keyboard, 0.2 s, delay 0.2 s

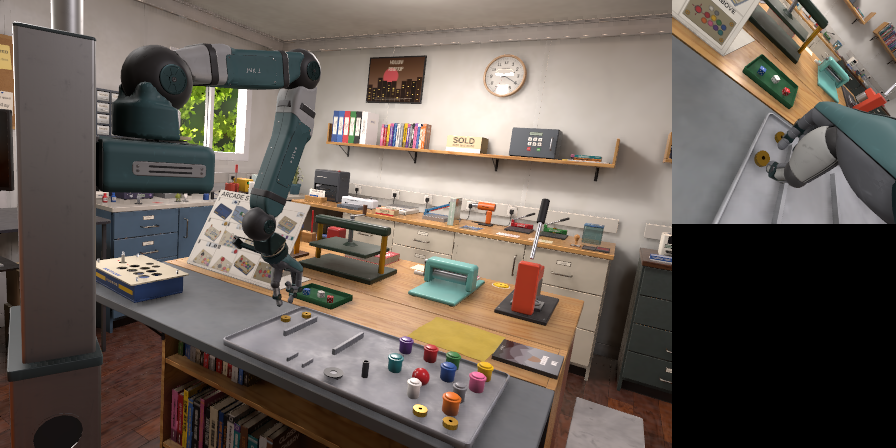R -94 385 1077, 0 100 0, 66 0 75, 11, tips 16 28 123, 16 65 124, 6 43 73. Base. Camera 452, 1 16 99, 100 -9 0

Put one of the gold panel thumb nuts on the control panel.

> d2 f12 w5 z12
